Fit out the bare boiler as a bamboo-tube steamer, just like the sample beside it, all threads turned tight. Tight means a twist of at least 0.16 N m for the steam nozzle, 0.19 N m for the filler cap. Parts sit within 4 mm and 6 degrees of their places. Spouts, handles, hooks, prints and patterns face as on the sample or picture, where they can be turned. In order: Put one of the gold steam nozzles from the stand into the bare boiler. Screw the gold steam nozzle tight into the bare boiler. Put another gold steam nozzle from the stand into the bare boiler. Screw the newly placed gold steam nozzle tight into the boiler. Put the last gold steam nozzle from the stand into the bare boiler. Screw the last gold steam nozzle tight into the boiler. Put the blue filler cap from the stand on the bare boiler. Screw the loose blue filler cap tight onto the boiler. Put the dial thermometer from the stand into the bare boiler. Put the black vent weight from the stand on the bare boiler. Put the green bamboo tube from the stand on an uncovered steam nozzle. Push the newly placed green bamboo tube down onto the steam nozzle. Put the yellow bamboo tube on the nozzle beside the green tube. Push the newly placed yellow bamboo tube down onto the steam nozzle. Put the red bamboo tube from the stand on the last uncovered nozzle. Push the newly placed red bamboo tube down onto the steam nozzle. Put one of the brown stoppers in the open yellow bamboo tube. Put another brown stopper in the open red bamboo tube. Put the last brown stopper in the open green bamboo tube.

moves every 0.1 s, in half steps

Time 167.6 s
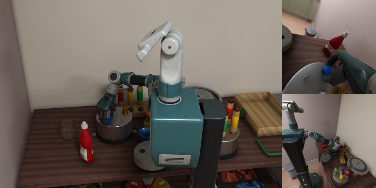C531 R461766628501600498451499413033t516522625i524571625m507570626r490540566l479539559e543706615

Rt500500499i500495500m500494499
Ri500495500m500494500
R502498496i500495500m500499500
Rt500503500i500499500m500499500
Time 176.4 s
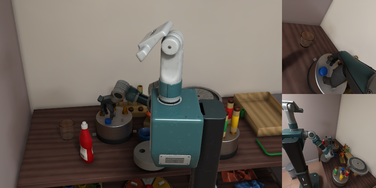C531 R462758629500600498443502582043t515518624i524576625m506575626r490541565l478540557e553734590

R532418534r500500502l500500502
R553440557500496500500
R571478575l501500501
R576508582502498500500e545484488
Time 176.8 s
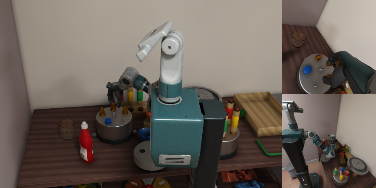C531 R473748641500600498441502581043t515518624i524576625m506575626r490541566l478540559e557729592

R578530582502498500500
R576534582l500499501
R576536582500498500500
R574536582
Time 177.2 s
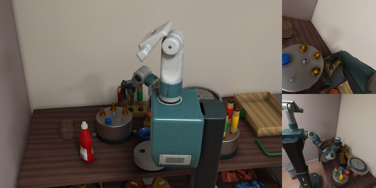C531 R488755658500600498439502580043t515518624i524576625m506575626r490541566l478539560e565727589

R576538580
R574536580502498500500
R574534582
R574534582502498498500
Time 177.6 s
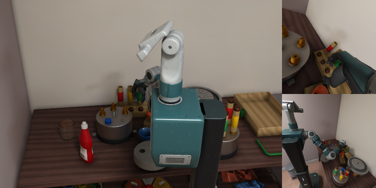C531 R503763674500600498438502579043t515518624i524576625m506575626r490541566l478539560e567725590

R574538580
R570542577500498500500
R559556565
R544570548502498500500
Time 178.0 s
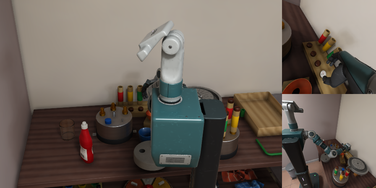C531 R517773689499600497437502578043t515518624i524576625m506575626r490541566l478539560e563722596

R525570525
R510556508
R500532500502500498500
hold
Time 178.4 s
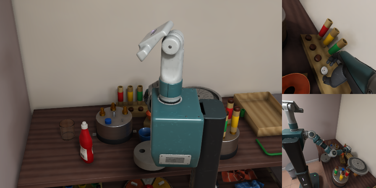C531 R519783692500600498437502577043t515518624i524576625m506575626r490541566l478539560e559723597

hold
hold
R498498496
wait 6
R496498498
hold
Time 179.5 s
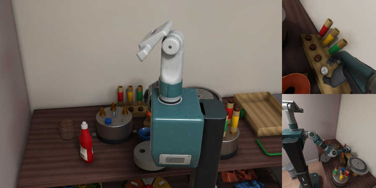C531 R519783691500600498437502578043t515518624i524576625m506575626r490541566l478539560e559724597

hold
R498498496
hold
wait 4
R498512498
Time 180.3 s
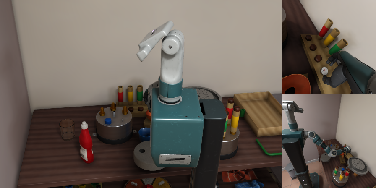C531 R518783691500600498437501578043t515518624i524576625m506575626r490541566l478539560e559724597

R498524500
R498528500
R498522498t500502501i500497500m500497500
R498512496t500504501i500495500m500494500
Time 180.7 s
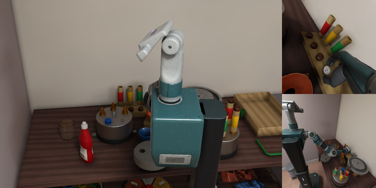C531 R518788692500600498437502577040t515519625i524574625m506574626r490541566l478539560e556725597

R500504496500502500500t500504500i500495500
Rt500506500i500495500m500494500
Rt500506500i500495500m500494500
Rt500505500i500495500m500494500
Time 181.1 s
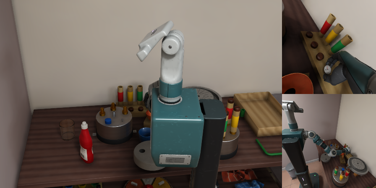C531 R518789692500600498437502578029t515524625i524568626m506567626r490541566l478539560e556725597

Rt500500499i500495500m500499500
Rt501506498i499498499m500497498r500500499l501500499
Rt501513497i499497499m500495498r500500497l501501498
Rt502518496i499495498m500493497l501500497
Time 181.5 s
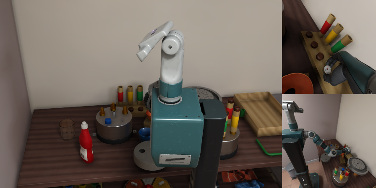C531 R518789692500600498437502578027t515525624i524567625m506566625r490541564l479539558e556725597

Rt501516496i499494498r500500497l501500497
Ri499493498r500500497l501500497
Rr500500497
Rr500500497l500500498
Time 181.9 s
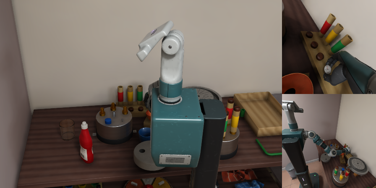C531 R518789692500600498437502578026t515526624i524567625m506566625r490540561l479539555e556725597

Rr500500497l500500498
hold
R498488498r500501497l500501498
R498470496
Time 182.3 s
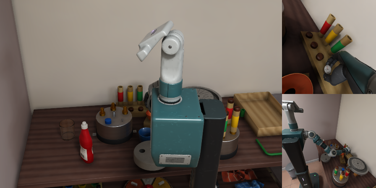C531 R518788692500600498438502578026t515526624i524567625m506566625r490541558l479540553e556725597

R496450496
R496438494500496500500
R483432483500492500500r499501499l500501499
R464430464500488500500
